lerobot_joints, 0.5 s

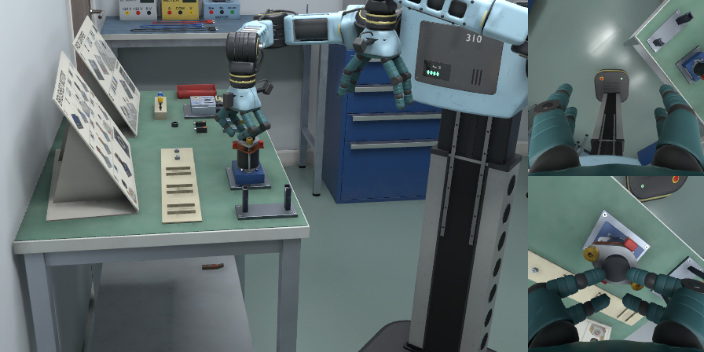R joints 58 77 -56 109 -96 94 129, 430 -374 105, 1 0 -100, 16 99 0, 22, tips 18 -19 109, 19 19 109, -19 16 107, -19 -15 107. L joints 107 6 -80 84 -75 103 -9, 408 -51 273, 0 0 -100, 0 -100 0, 112, tips 19 66 131, 19 -66 131, -19 -66 131, -19 66 131. Torso joints 747. Base. Camera 1591 556 657, -74 -55 -40, -60 80 2
{"right_j1.pos": 58.2, "right_j2.pos": 77.3, "right_j3.pos": -56.3, "right_j4.pos": 109.4, "right_j5.pos": -96.0, "right_j6.pos": 94.4, "right_j7.pos": 129.0, "right_grip.pos": 20, "right_thumb_x.pos": 18.4, "right_thumb_y.pos": -19.0, "right_thumb_z.pos": 108.7, "right_index_x.pos": 18.6, "right_index_y.pos": 19.0, "right_index_z.pos": 108.7, "right_middle_x.pos": -18.6, "right_middle_y.pos": 15.5, "right_middle_z.pos": 107.0, "right_ring_x.pos": -18.6, "right_ring_y.pos": -15.5, "right_ring_z.pos": 106.9, "left_j1.pos": 106.6, "left_j2.pos": 5.9, "left_j3.pos": -80.0, "left_j4.pos": 83.8, "left_j5.pos": -74.5, "left_j6.pos": 103.0, "left_j7.pos": -8.9, "left_grip.pos": 100, "left_thumb_x.pos": 18.6, "left_thumb_y.pos": 66.1, "left_thumb_z.pos": 131.0, "left_index_x.pos": 18.6, "left_index_y.pos": -66.1, "left_index_z.pos": 131.0, "left_middle_x.pos": -18.6, "left_middle_y.pos": -66.1, "left_middle_z.pos": 131.0, "left_ring_x.pos": -18.6, "left_ring_y.pos": 66.1, "left_ring_z.pos": 131.0, "t1.pos": 747.2, "forward.pos": 0.0, "left.pos": 0.0, "turn_left.pos": 0.0}

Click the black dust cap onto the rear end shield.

{"right_j1.pos": 58.5, "right_j2.pos": 77.3, "right_j3.pos": -56.0, "right_j4.pos": 109.4, "right_j5.pos": -95.7, "right_j6.pos": 94.9, "right_j7.pos": 129.0, "right_grip.pos": 14, "right_thumb_x.pos": 18.4, "right_thumb_y.pos": -16.2, "right_thumb_z.pos": 107.6, "right_index_x.pos": 18.6, "right_index_y.pos": 14.7, "right_index_z.pos": 106.7, "right_middle_x.pos": -18.6, "right_middle_y.pos": 15.0, "right_middle_z.pos": 108.0, "right_ring_x.pos": -18.6, "right_ring_y.pos": -14.9, "right_ring_z.pos": 107.9, "left_j1.pos": 106.6, "left_j2.pos": 5.9, "left_j3.pos": -80.0, "left_j4.pos": 83.8, "left_j5.pos": -74.5, "left_j6.pos": 103.0, "left_j7.pos": -8.9, "left_grip.pos": 100, "left_thumb_x.pos": 18.6, "left_thumb_y.pos": 66.1, "left_thumb_z.pos": 131.0, "left_index_x.pos": 18.6, "left_index_y.pos": -66.1, "left_index_z.pos": 131.0, "left_middle_x.pos": -18.6, "left_middle_y.pos": -66.1, "left_middle_z.pos": 131.0, "left_ring_x.pos": -18.6, "left_ring_y.pos": 66.2, "left_ring_z.pos": 131.0, "t1.pos": 747.2, "forward.pos": 0.0, "left.pos": 0.0, "turn_left.pos": 0.0}
